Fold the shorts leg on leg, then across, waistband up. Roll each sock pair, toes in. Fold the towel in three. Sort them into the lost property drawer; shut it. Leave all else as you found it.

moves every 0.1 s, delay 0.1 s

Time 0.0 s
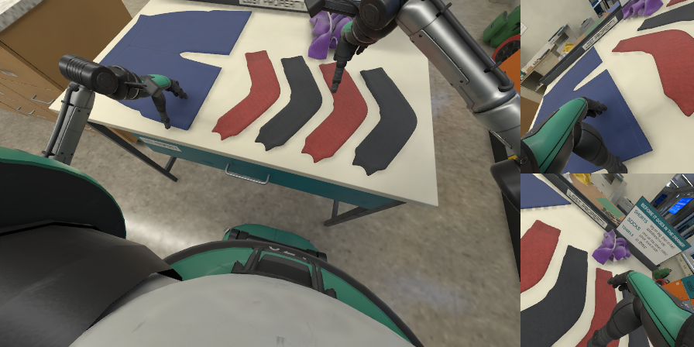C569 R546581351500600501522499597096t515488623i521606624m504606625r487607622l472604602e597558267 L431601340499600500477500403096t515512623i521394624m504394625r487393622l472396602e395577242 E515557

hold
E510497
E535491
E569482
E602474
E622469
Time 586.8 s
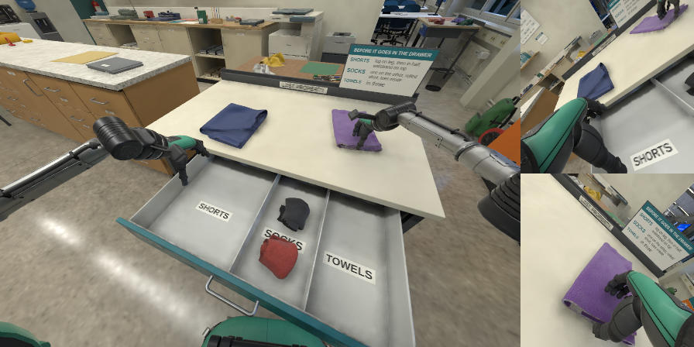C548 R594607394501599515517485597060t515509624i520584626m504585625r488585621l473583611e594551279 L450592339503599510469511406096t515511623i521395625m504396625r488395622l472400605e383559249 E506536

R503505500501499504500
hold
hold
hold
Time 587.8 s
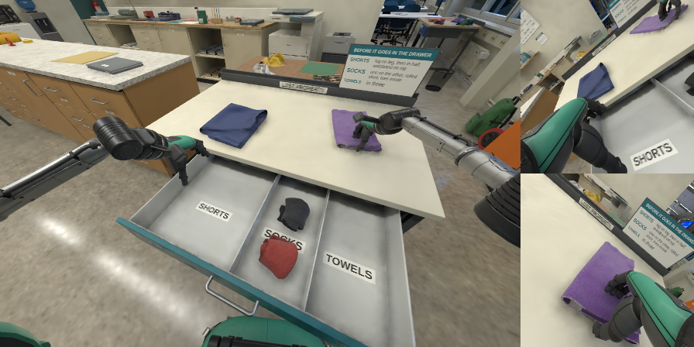C548 R595609394496599515516485598060t515509624i520584626m504584625r488585621l473583611e594553279 L450592339503599510469511406096t515511623i521395625m504396625r488395622l472400605e383559249 E506536

hold
R500503500
Ri501501500
hold
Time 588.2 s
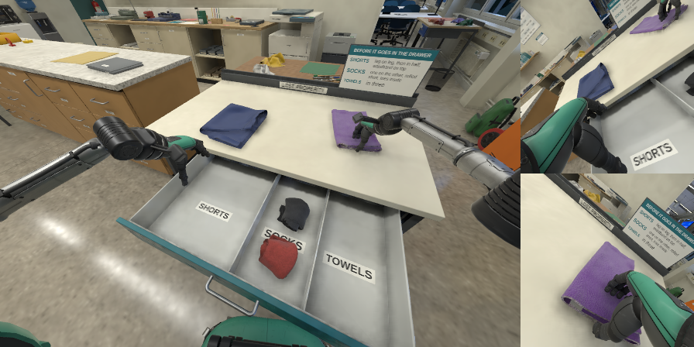C548 R595610394496599516516485598060t515509624i521584626m504584625r488585621l473583611e593553279 L450592339503599510469511406096t515511623i521395625m504396625r488395622l472400605e383559249 E506536

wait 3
Rt500505500i500495500m500495500r500495500l499503498
R500503498499500501500l499503498
R500503497i500495500m500495500r500495500l499503498
R500503497500500500500t500505500i500495500m500495500r500495500l499503498
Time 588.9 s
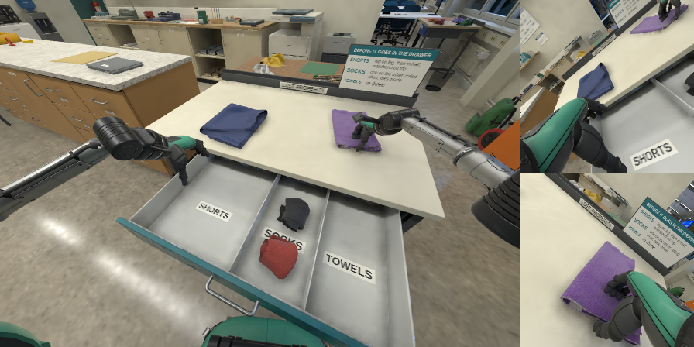C548 R594610394495599515517486598053t515513624i521580626m504581625r488581621l473583611e594553279 L450592339503599510469511406096t515511623i521395625m504396625r488395622l472400605e383559249 E506536

R500503496501500499500i500495500m500495500r500495500l499503498
R500503496502500499500t500504500i500495500m500495500r500495500l499504498
R500504496t500504500i500494500m500495500r500495500l499508498
R500504496502500500500t500504500i500494500m500495500r500495500
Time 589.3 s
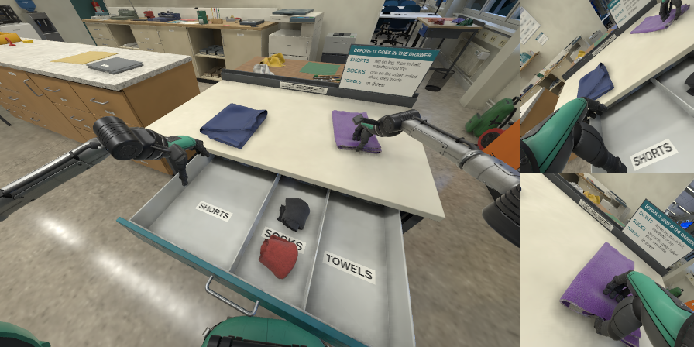C548 R594610393496598517516483597043t515517624i521575626m504576625r488575622l473585611e597553277 L450592339503599510469511406096t515511623i521395625m504396625r488395622l472400605e383559249 E506536

R500504496502500500500t500504500i500494500m500495500r500495500
R501504496502500499500t500504500i500493500m500495500r500495500
R500504496502500499500t500504500i500493500m500495500r500495500
R500504496503500499500t500504500i500493499m500495500r500495500
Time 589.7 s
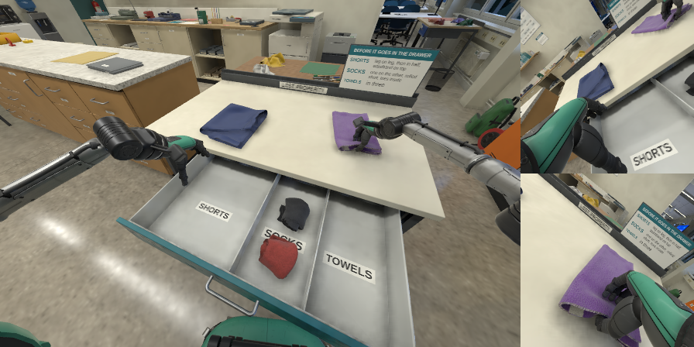C548 R594610391497598521516480597033t515521624i521568626m504570625r488569622l472590609e600554274 L450592339503599510469511406096t515511623i521395625m504396625r488395622l472400605e383559249 E506536

R500504496504500499500t500504500i500492499m500495500r500495500
R500505496504500499500t500504500m500495500r500495500
R500505496505500499500t500504500i500495500m500495500r500495500
R500505496506500499500t500504500i500495500m500495500r500495500
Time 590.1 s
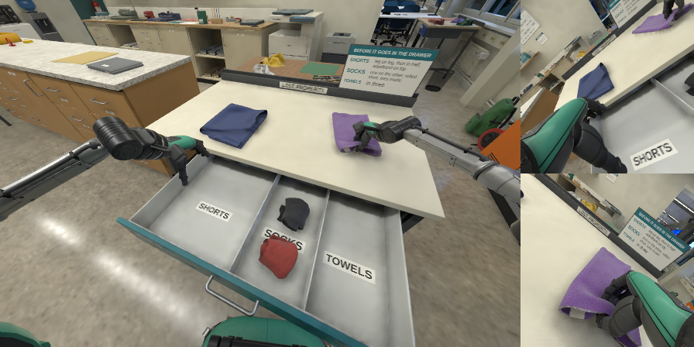C548 R594609390498596527516474595023t515525624i521562626m504564625r488563622l472590609e604555271 L450592339503599510469511406096t515511623i521395625m504396625r488395622l472400605e383559249 E506536

R500505496505500499500t500504500i500494500m500495500r500494500
R500505497504500499500t500504500i500493500m500495500r500494500
R500505498503500499500t500504500i500492499m500494500r500494500
R501505498t500504500i500491499m500494500r500494499
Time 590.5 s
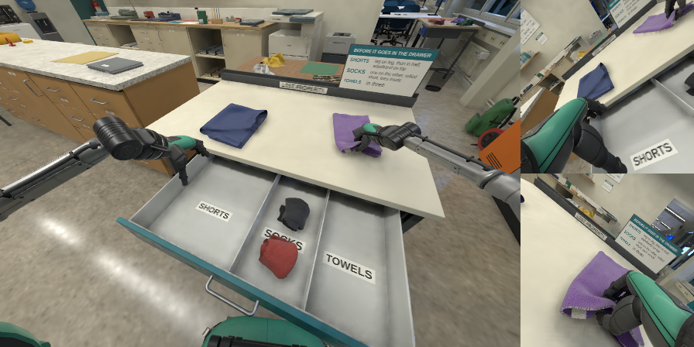C548 R594609389499594534515467593015t515528624i522557627m504559626r488557622l472590609e607556268 L450592339503599510469511406096t515511623i521395625m504396625r488395622l472400605e383559249 E506536

Rt500504500i499495499m500493499r500493499
R501505499t499500500m500492499r500494499
Rm500492498r500494500
R501505499t500504499i500495498m500497498r500495500
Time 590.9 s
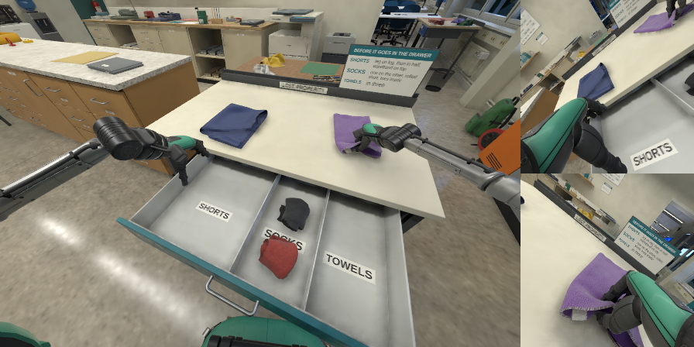C548 R594609389499594534515466593012t515527625i521553626m504554627r487551622l472590609e607557268 L450592339503599510469511406096t515511623i521395625m504396625r488395622l472400605e383559249 E506536

Rt501519495i499487496m501495497
R501505498t503533488i498480492m501492495l501499500
Rt505541481i498476488m501489494l501498501
Rt505539482r502493496
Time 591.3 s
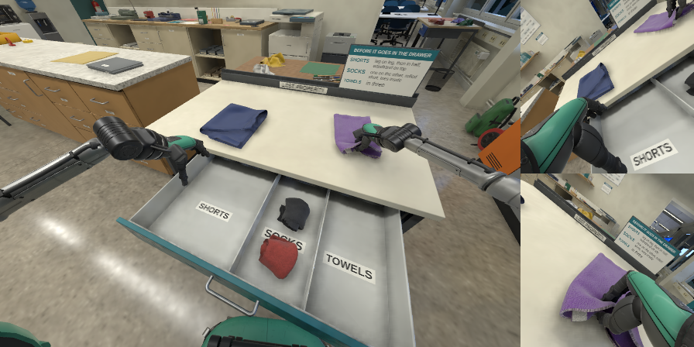C548 R594609389499594534515466593008t516530624i522552626m504553625r487549623l472589609e607557268 L450592339503599510469511406096t515511623i521395625m504396625r488395622l472400605e383559249 E506536

Rl500498501
hold
Rr501496498l500499500
R500500500i497474488l500501500
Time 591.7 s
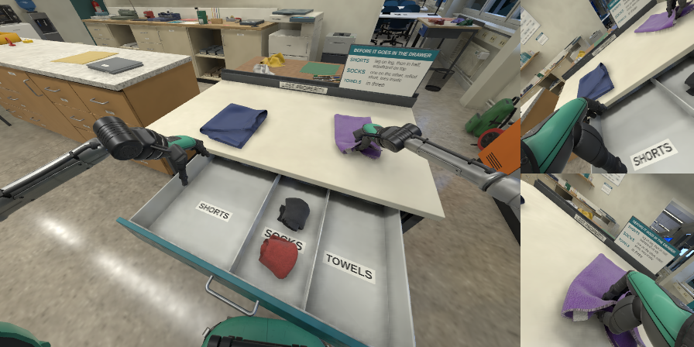C548 R594609389499594534515466593007t515531624i521553626m504553625r488548622l472587610e607557268 L450592339503599510469511406096t515511623i521395625m504396625r488395622l472400605e383559249 E506536

R500498498m500489495
R500495497499501500500t504538482r500496498
R500490495499502500500m501489495
R499484493499502499500
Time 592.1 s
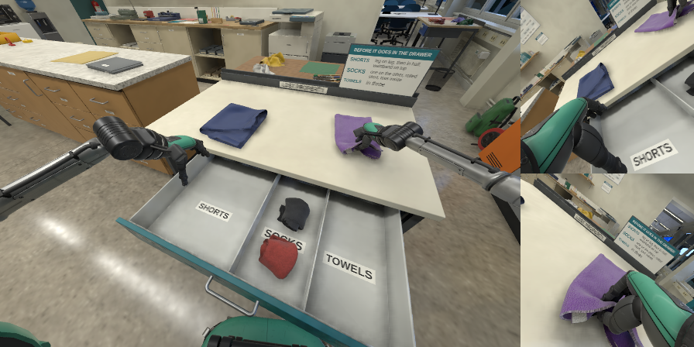C548 R594607388499594533516467593007t516531624i522552626m503552625r488547621l472588610e608556266 L450592339503599510469511406096t515511623i521395625m504396625r488395622l472400605e383559249 E506536

R498481491499503499500r501496498
R498480489499503499500m501489494
R498481488499502499500
R497482487499502499500
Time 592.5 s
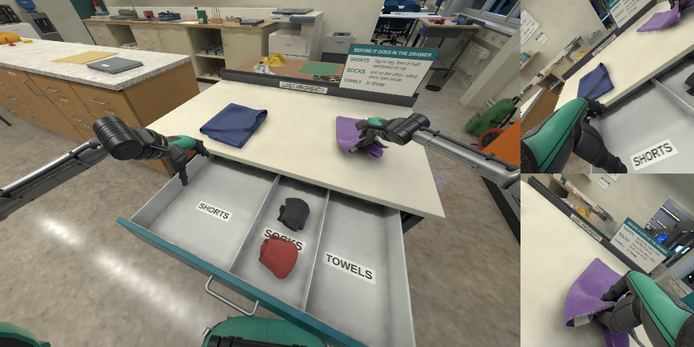C548 R593599383502595532519468593007t516531624i522552626m504552625r488547621l472588610e612553263 L450592339503599510469511406096t515511623i521395625m504396625r488395622l472400605e383559249 E506536

R496482486499502499500
R496482485499503499500
R496483485499503499500
R496484484499502499500
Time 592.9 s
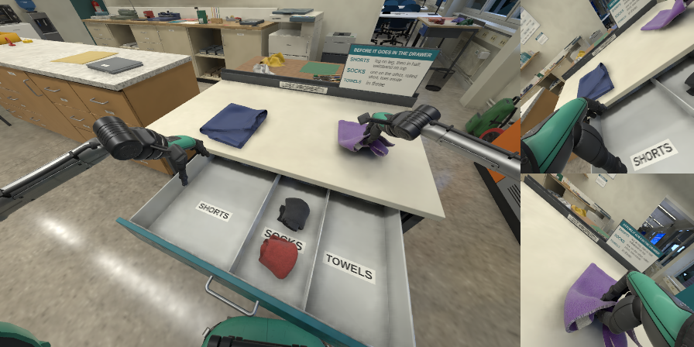C548 R592593378504595531522469592007t516531624i522552626m504552625r488547621l472588610e615551260 L450592339503599510469511406096t515511623i521395625m504396625r488395622l472400605e383559249 E506536

R496484482499502499500
R496486482499502499500
R496488483499502499500e507492492
R497491486499502499500
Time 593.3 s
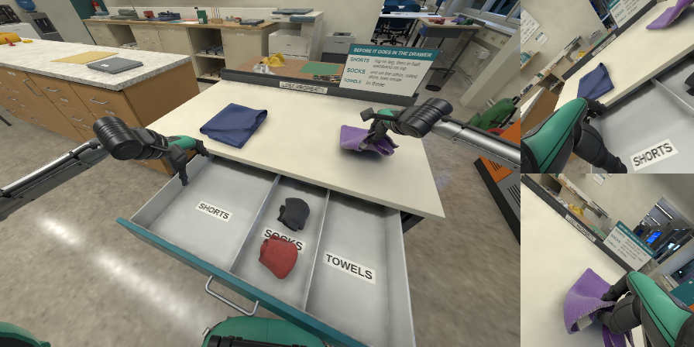C548 R590586370507595530525469592007t515531624i522552626m504552625r488547621l472588610e619548255 L450592339503599510469511406096t515511623i521395625m504396625r488395622l472400605e383559249 E506536

R497493489
R498496494
R499498497
hold
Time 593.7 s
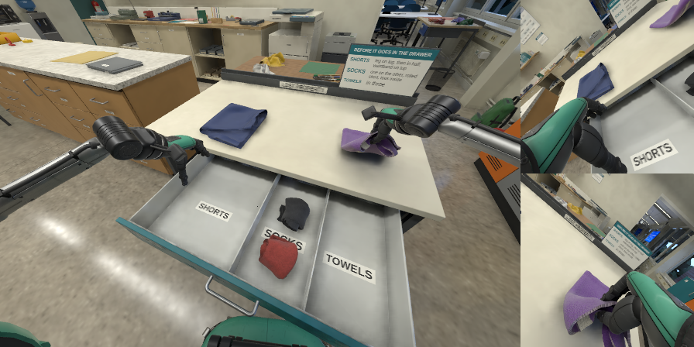C548 R590584367508595530526469592007t515530624i522552626m504552625r488547621l472588610e621547254 L450592339503599510469511406096t515511623i521395625m504396625r488395622l472400605e383559249 E506536

hold
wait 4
R500500501 B500502498
R499500503 B500503496
R499499504500499500500 B499505495
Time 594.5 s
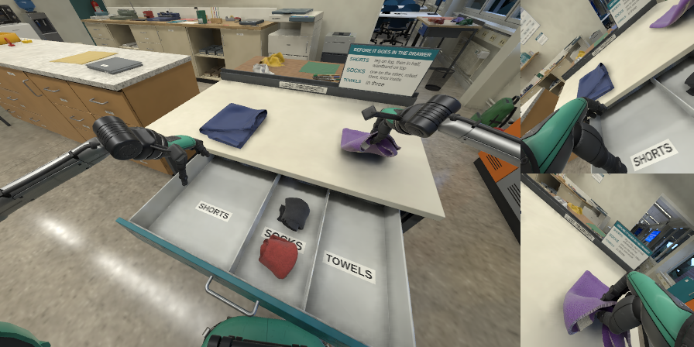C548 R590585367508595530526469592007t515530624i522552626m504552625r488547621l472588610e620547254 L450592339503599510469511406096t515511623i521395625m504396625r488395622l472400605e383559249 E506536

R498499504 B499506494
R499499504500499500500 B499508492
R498499505500498500500 B499509490
R499500507500497500500 B499511489
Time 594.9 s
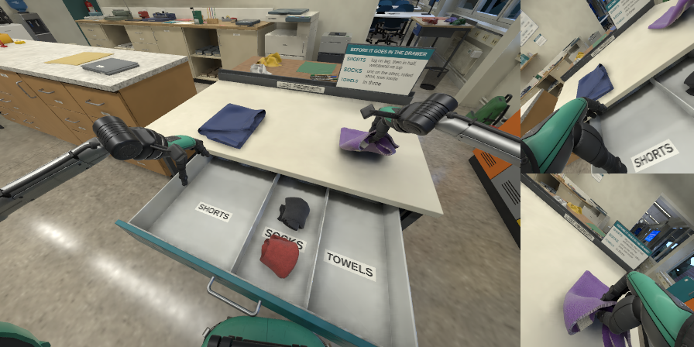C548 R589584369507595530523470592007t515530624i522552626m504552625r488547621l472588610e619547256 L450592339503599510469511406096t515511623i521395625m504396625r488395622l472400605e383559249 E506536

R498499508 B499512488
R497499509500497500500 B499513487
R497499509500497500500 B499514485
R498499509500497500500 B499515484
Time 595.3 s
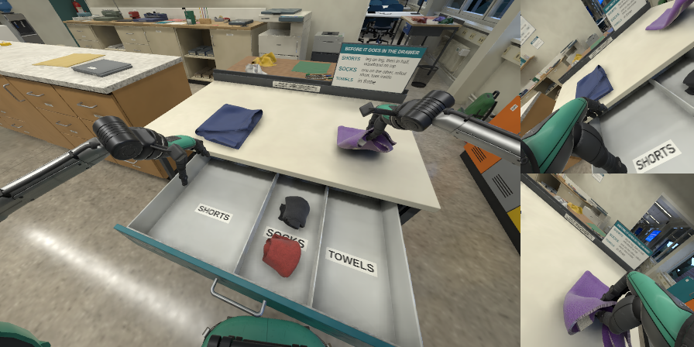C548 R588584373506595530520470593007t515530624i522552626m504552625r488547621l472588610e618548258 L450592339503599510469511406096t515511623i521395625m504396625r488395622l472400605e383559249 E506536

R497500510500497500500 B499516484
R497500510501497500500 B499516483
R496499511501496500500 B498517482
R497499511500496500500 B498517482
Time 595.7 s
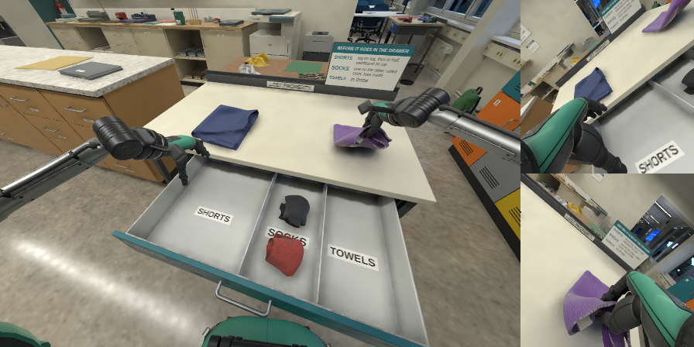C548 R587584377504595530516470594007t515530624i522552626m504552625r488547621l472588610e617548261 L450592339503599510469511406096t515511623i521395625m504396625r488395622l472400605e384559248 E506536

R497499510500497500500 B498517482
R495499511500497499500 B499517482
R496500511500496499500 B499518482
R495499511501496500500 B499518482
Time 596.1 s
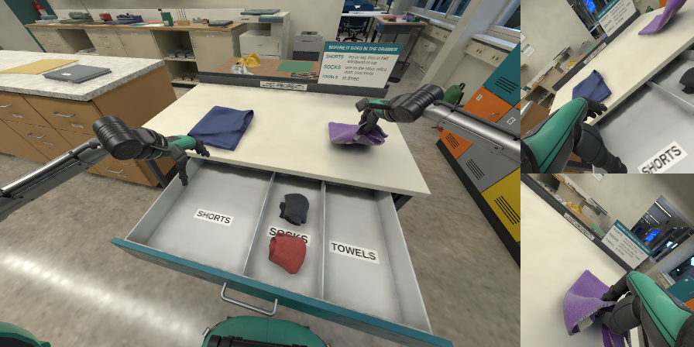C548 R585584382503595530510470595007t515530624i522552626m504552625r488547621l472588610e612548265 L450592339503599510469511406096t515511623i521395625m504396625r488395622l472400605e383559249 E506536

R496500510501497500500 B498517482
R496499510500497500500 B498516483
R497499509500497500500 B499516483
R496499509500497500500 B499515484
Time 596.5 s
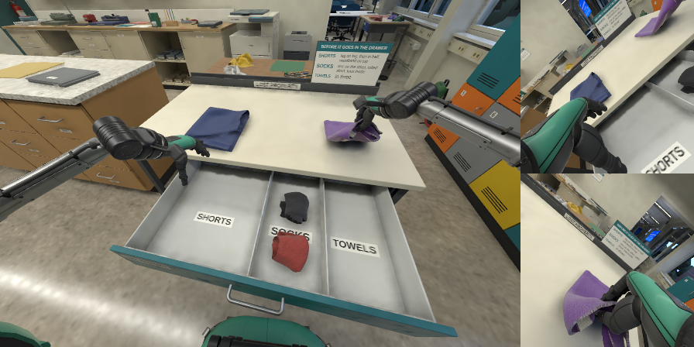C548 R583584386502595530506470595007t515530624i522552626m504552625r488547621l472588610e611548268 L450592339503599510469511406096t515511623i521395625m504396625r488395622l472400605e384559248 E506536

R496500509500497500500 B499514485
R496499508500497500500 B499513487
R498499506501498500500 B499512487
R497499506501498500500 B499511489
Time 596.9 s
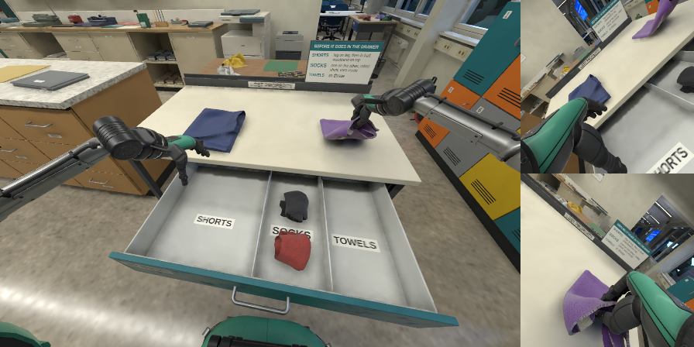C548 R581584389500595530502470595007t515530624i522552626m504552625r488547621l472588610e607548270 L450592339503599510469511406096t515511623i521395625m504396625r488395622l472400605e383559249 E506536

R498500505500498500500e496496505 B499509490
R497500505 B499508492
R499500504500499500500 B499507493
R498499502 B499505495
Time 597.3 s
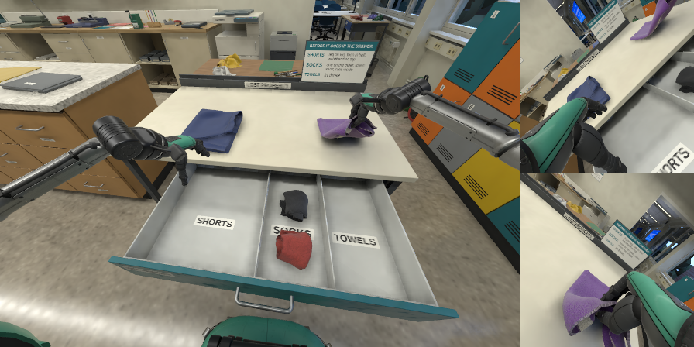C548 R580585392500595530499470595007t515530624i522552626m504552625r488547621l472588610e605547272 L450592339503599510469511406096t515511623i521395625m504396625r488395622l472400605e383559249 E506536

R499498501 B500503496
hold
R501500501
hold
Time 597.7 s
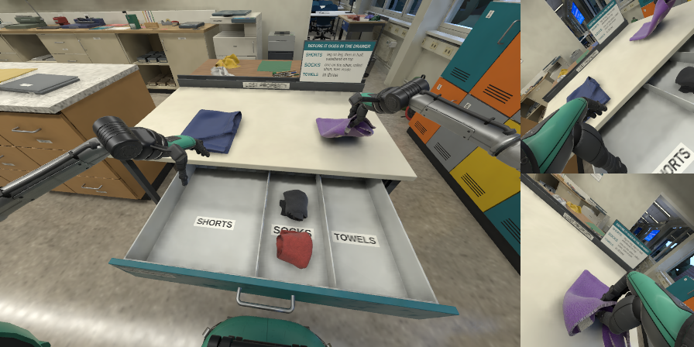C548 R580584392500595530499470595007t515530624i522552626m504552625r488547621l472588610e605547272 L450592339503599510469511406096t515511623i521395625m504396625r488395622l472400605e383559249 E506536

hold
R500499499
hold
R500500499500499500500
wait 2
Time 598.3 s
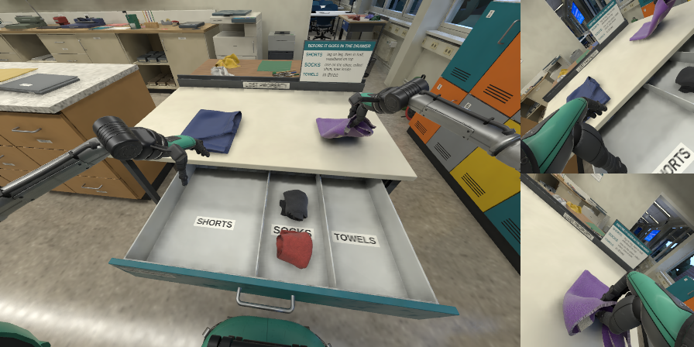C548 R580584392499595530499470595007t515530624i522552626m504552625r488547621l472588610e605547272 L450592339503599510469511406096t515511623i521395625m504396625r488395622l472400605e383559249 E506536

hold
R500497497
R501495494
R501491491499501500500
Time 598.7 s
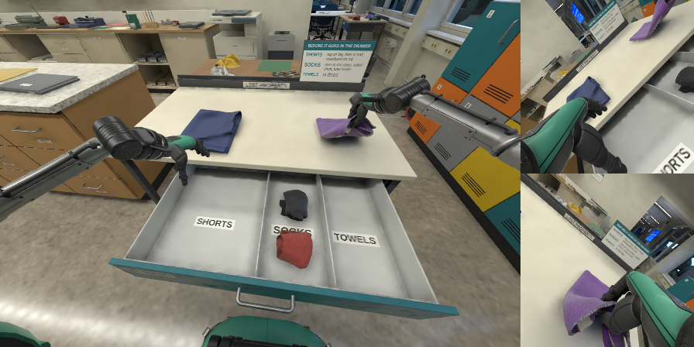C548 R580584391499595530498470595007t515530624i522552626m504552625r488547621l472588610e605547272 L450592339503599510469511406096t515511623i521395625m504396625r488395622l472400605e383559249 E506536

R501489489
R502486486499502500500
R502486483
R502485482498501500500
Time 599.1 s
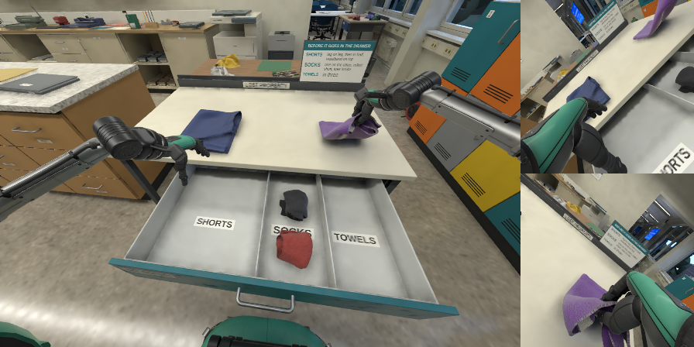C548 R581579385500596529500471596007t515530624i522552626m504552625r488547621l472588610e610545268 L450592339503599510469511406096t515511623i521395625m504396625r488395622l472400605e383559249 E506536

R502485482498501500500
R501484483498502500500
R501485482
R501485482499501500500
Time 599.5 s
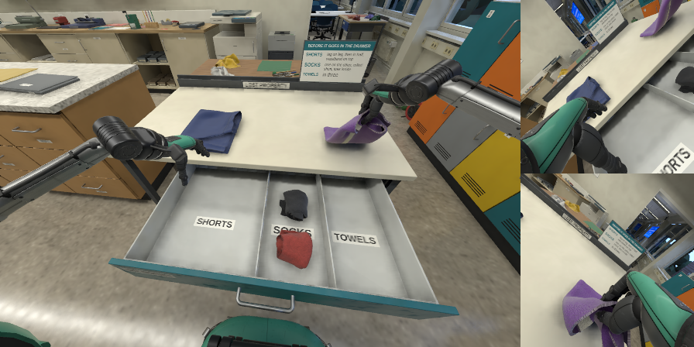C548 R582573378501596527502473596007t515530624i522552626m504552625r488547621l472588610e615543263 L450592339503599510469511406096t515511623i521395625m504396625r488395622l472400605e383559249 E506536

R502485482498501500500
R501485483498502501500
R500485483
R500485482498501500500
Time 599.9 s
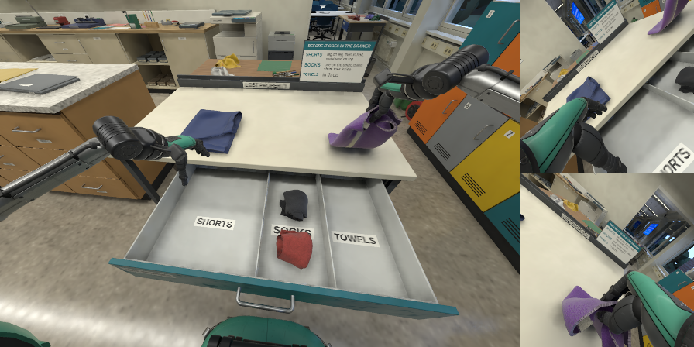C548 R582567371501597526505474596007t515530624i522552626m504552625r488546621l472588610e618541259 L450592339503599510469511406096t515511623i521395625m504396625r488395622l472400605e383559249 E506536

R501485482498501500500t505539482
R501485482498501500500e507491490
R500485482498501500500
R501484482497501500500
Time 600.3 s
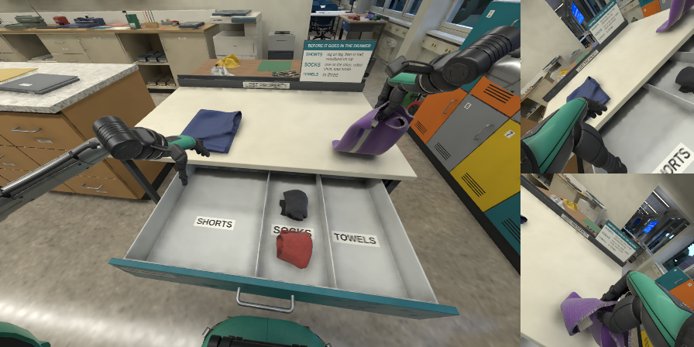C548 R583561363501597524506476597007t515530624i522552626m504552625r488546621l472588610e621538254 L450592339503599510469511406096t515511623i521395625m504396625r488395622l472400605e383559249 E506536

R501484482497501500500
R501484482497501500500
R500485482498501500500i496475488
R500486482498501501500
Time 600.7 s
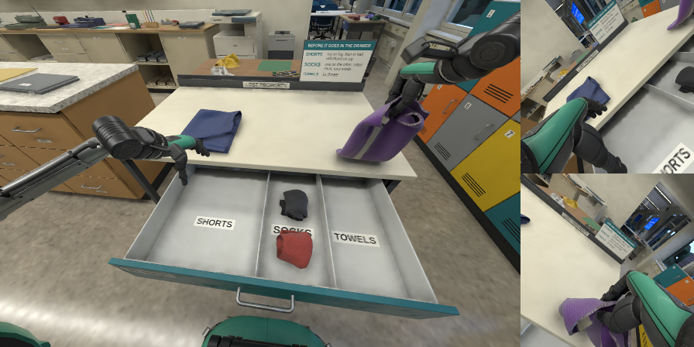C548 R583554356502598520508480598007t515530624i522551626m504552625r488546621l472588610e623536251 L450592339503599510469511406096t515511623i521395625m504396625r488395622l472400605e383559249 E506536

R500488481497501501500
R499489479497501500500
R498491478497501500500
R499494479497500500500t505540481
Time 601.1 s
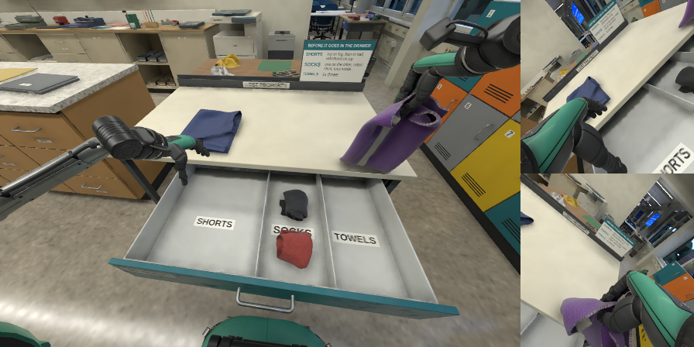C548 R583550347502599517509483598007t515530625i522551626m504552625r488546621l472588610e625535247 L450592339503599510469511406096t515511623i521395625m504396625r488395622l472400605e383559249 E506536

R499496483497500500500
R500500490497500500500
R499505496
R500511499
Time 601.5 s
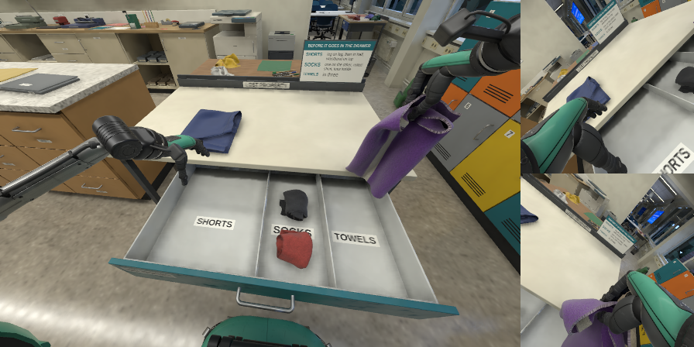C548 R583550342502599514509486599007t515530625i522551626m504552625r488546621l472588610e626534244 L450592339503599510469511406096t515511623i521395625m504396625r488395622l472400605e383559249 E506536

R500516500
R501522500
R500526500
R499528500
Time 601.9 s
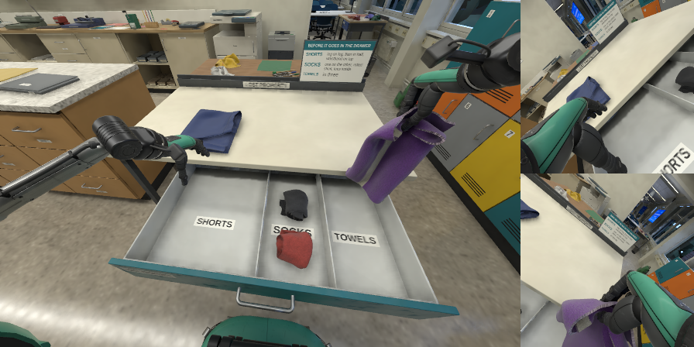C548 R583559342502599514509486599007t515530625i522551626m504552625r488546621l472588610e627537243 L450592339503599510469511406096t515511623i521395625m504396625r488395622l472400605e383559249 E506536

R500527499e502502494
R500522499
R500515499
R500508500
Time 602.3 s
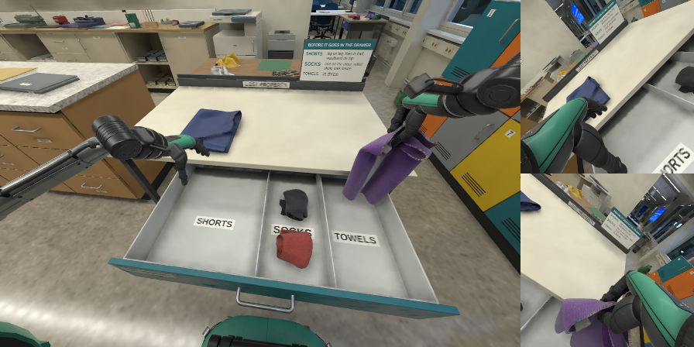C548 R583568342501599514509486599007t515530625i522551626m504552625r488546621l472588610e628537241 L450592338503599510469511406096t515511623i521395625m504396625r488395622l472400605e383559249 E506536

hold
hold
hold
hold
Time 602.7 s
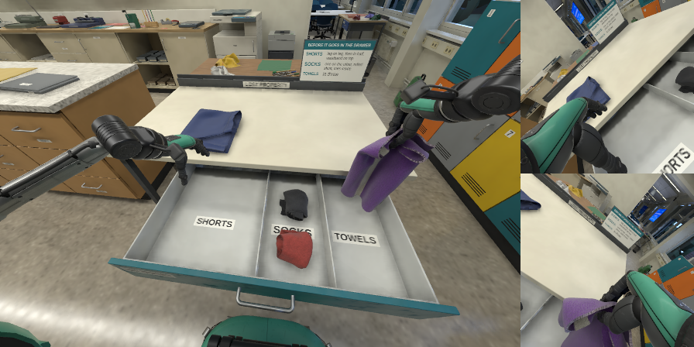C548 R583569342502599514509486599007t515530625i522551626m504552625r488546621l472588610e628538241 L450592338503599510469511406096t515511623i521395625m504396625r488395622l472400605e383559249 E506536

hold
hold
hold
hold
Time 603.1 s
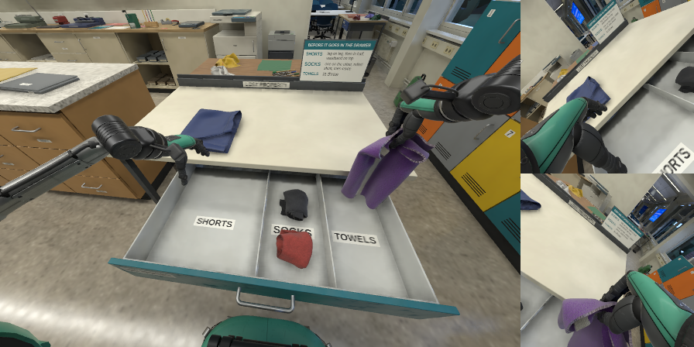C548 R583569342501599514509486599007t515530625i522551626m504552625r488546621l472588610e628538241 L450592338503599510469511406096t515511623i521395625m504396625r488395622l472400605e383559249 E506536

hold
hold
hold
hold
